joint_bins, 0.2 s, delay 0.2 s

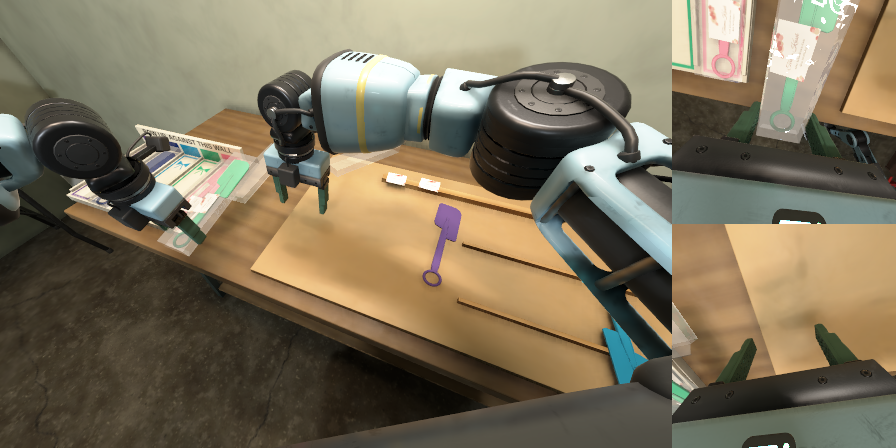R joints 131 1 -105 59 -75 82 -96, 607 5 71, 0 0 -100, -49 -87 0, 83. L joints 137 48 -105 105 94 -74 26, 546 230 84, 14 -9 -99, -50 -87 1, 62. Torso joints 320. Base. Head -8 49. Camera 218 -11 438, 65 -9 -75, -14 -99 0

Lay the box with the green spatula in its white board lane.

128 128 128 127 128 128 127 192 128 127 128 127 128 128 128 136 128 128 128 128 128 128
